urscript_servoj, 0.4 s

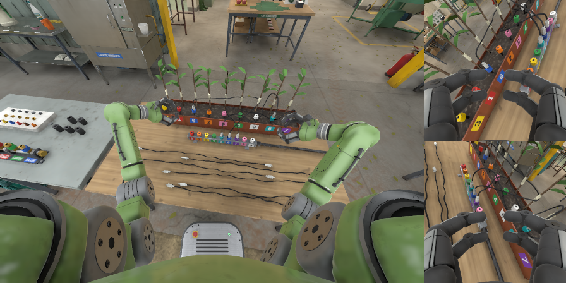R joints 42 -14 69 64 108 -130 50, 531 -312 1028, 59 61 -53, 81 -48 34, 25, tips 18 -20 130, 18 20 131, -18 20 131, -18 -20 131. L joints 21 4 47 68 90 -109 35, 643 189 1017, 56 -67 -49, -81 -33 -48, 24, tips 18 20 130, 18 -20 130, -18 -20 130, -18 20 131. Torso joints 685. Base. Head 0 55. Camera 105 0 1521, 57 0 -82, 0 -100 0
servoj([0.7263, -0.2380, 1.2115, 1.1161, 1.8777, -2.2691, 0.8750]) # right
rq_move(205) # right
set_thumb([0.018, -0.020, 0.130]) # right
set_index([0.018, 0.020, 0.131]) # right
set_middle([-0.018, 0.020, 0.131]) # right
set_ring([-0.018, -0.020, 0.131]) # right
servoj([0.3623, 0.0681, 0.8240, 1.1871, 1.5711, -1.8938, 0.6189]) # left
rq_move(206) # left
set_thumb([0.018, 0.020, 0.130]) # left
set_index([0.018, -0.020, 0.130]) # left
set_middle([-0.018, -0.020, 0.130]) # left
set_ring([-0.018, 0.020, 0.131]) # left
set_torso([0.685])
set_base([0.000, 0.000, 0.0000])
set_head([0.0012, 0.9583])

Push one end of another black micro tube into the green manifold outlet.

servoj([0.6408, -0.2747, 1.2527, 1.0999, 1.7232, -2.5331, 0.8781]) # right
rq_move(206) # right
set_middle([-0.018, 0.021, 0.131]) # right
servoj([0.4090, 0.1264, 0.7998, 1.1182, 1.3485, -2.1049, 0.5134]) # left
set_thumb([0.018, 0.021, 0.130]) # left
set_ring([-0.018, 0.020, 0.130]) # left
set_base([0.000, 0.000, 0.0003])
